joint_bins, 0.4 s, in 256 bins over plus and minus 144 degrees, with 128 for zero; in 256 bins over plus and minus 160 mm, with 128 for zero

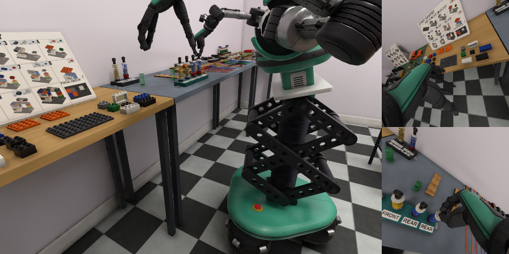R joints 141 71 -112 134 71 -86 83, 471 -234 936, -1 1 -100, 94 -35 -1, 3, tips 15 39 124, 24 57 125, 7 57 125, -10 41 57, -22 41 52. L joints 118 114 -67 130 92 -88 27, 361 431 1021, -1 -1 -100, -98 -19 1, 96, tips 15 12 123, 21 -106 124, 4 -106 125, -13 -107 122, -28 -104 102. Torso joints 148. Base. Camera 139 951 1042, 29 -87 -41, -95 -30 -3

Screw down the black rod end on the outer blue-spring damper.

127 115 127 120 137 113 161 14 126 116 132 129 134 130 129 134 131 129 127 129 128 128 128 128 128 128 128 128 128 128 255 128 128 128 128 128 128 128 128 128 128 128 128 128 128 128 128 128 128 128
